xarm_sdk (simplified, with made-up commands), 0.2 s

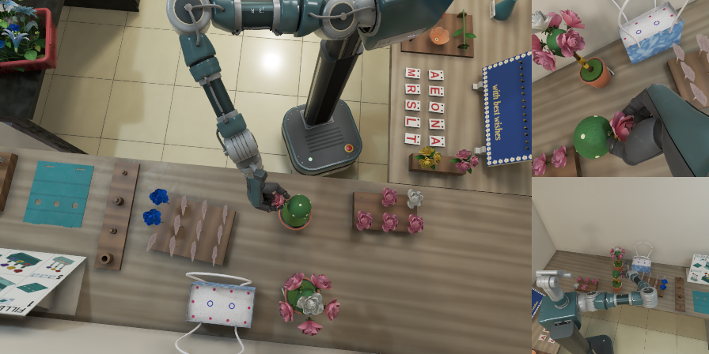R 421 -400 261, 36 71 -60, 57 -68 -46, 11, tips 15 27 124, 15 62 125, 7 44 66, -10 42 59, -22 40 54. Base. Camera 555 -484 1238, -22 6 -97, 28 96 0
arm.set_servo_cartesian([420.5, -399.9, 261.2, -142.4, -40.6, 13.0])
arm.set_gripper_position(95)
arm.move_thumb(15.4, 27.4, 124.0)
arm.move_index(15.3, 62.2, 125.3)
arm.move_middle(6.9, 44.2, 65.9)
arm.move_ring(-9.8, 42.2, 59.4)
arm.move_little(-21.6, 40.4, 53.9)
base.move(0.0, 0.0, 0.0)

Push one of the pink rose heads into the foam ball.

arm.set_servo_cartesian([414.4, -393.9, 261.9, -142.3, -40.5, 3.0])
arm.set_gripper_position(108)
arm.move_thumb(15.6, 26.8, 124.0)
arm.move_index(15.3, 63.0, 125.2)
arm.move_middle(6.9, 44.2, 64.9)
arm.move_ring(-9.9, 42.2, 57.8)
arm.move_little(-21.1, 40.4, 53.3)
base.move(0.1, -0.1, 0.0)
